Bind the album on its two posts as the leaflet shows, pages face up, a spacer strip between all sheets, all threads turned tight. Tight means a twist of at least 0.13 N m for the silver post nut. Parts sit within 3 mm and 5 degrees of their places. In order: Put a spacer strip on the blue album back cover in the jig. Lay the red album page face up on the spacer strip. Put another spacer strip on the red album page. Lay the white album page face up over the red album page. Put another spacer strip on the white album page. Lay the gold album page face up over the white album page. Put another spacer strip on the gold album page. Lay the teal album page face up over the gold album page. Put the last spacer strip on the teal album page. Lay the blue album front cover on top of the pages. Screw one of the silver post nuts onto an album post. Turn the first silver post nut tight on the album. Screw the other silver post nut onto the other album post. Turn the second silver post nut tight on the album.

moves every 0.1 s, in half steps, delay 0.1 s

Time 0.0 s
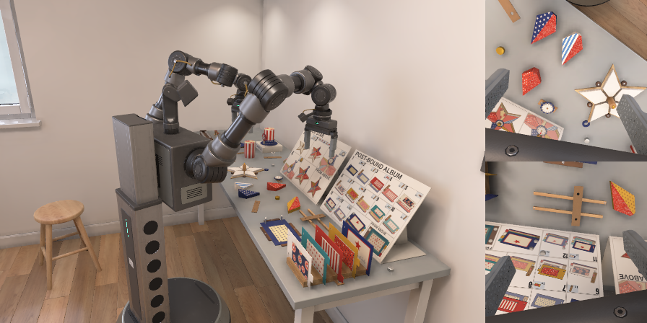C520 R572608568500600500438500578110e520544532 L498608647500600500438500578110e429535666

hold
R500496500 L500496500
R500490500e500490500 L500490500e500490500
R500478500e500478500 L500478500e500478500
R498468500e502466498 L498468500e500466502
R498458500e500458500 L498458500e500458500
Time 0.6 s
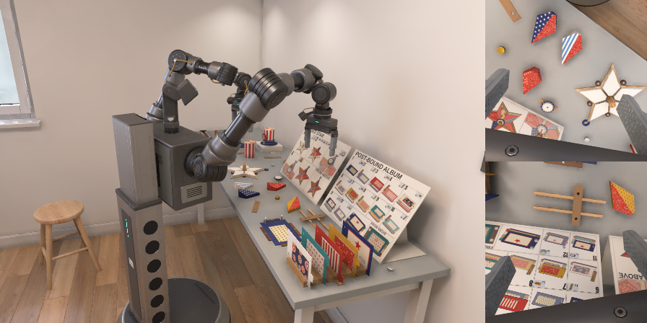C520 R572606568500600500438500578110e520542532 L498606647500600500438500578110e429533666

R498448500e499452504 L500448500e498454498
R500440500e496448509 L500442500e497452495
R500446500e497450505 L500448500e497454496
R500454500e500454502 L498454500e500454498
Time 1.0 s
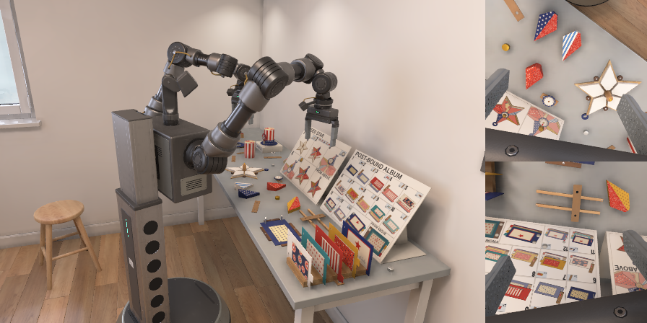C520 R571596568500600500438500578110e519533533 L498596647500600500438500578110e428525666

R500456500e500456500 L500456500e500454500
R500454500e500454500 L500454500e500454500
R500452500e500452500 L500452500e500454500
R498454500e502454498 L498454500e500454502
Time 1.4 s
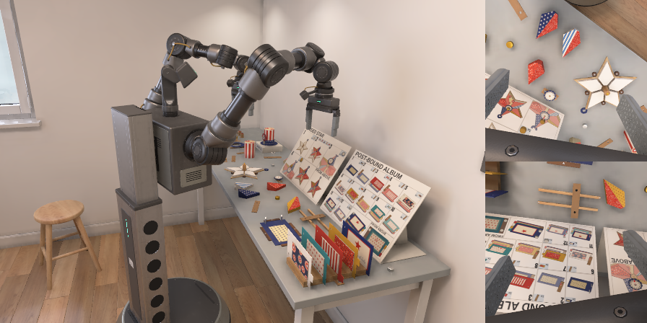C520 R572587568500600500438500578110e519524533 L498587647500600500438500578110e428516665

R498454500e500454500 L498454500e500454500
R500456500e500456500 L500456500e500456500
R500454500e500454502 L500454500e500456498
R500458500e502456500 L500458500e500456502
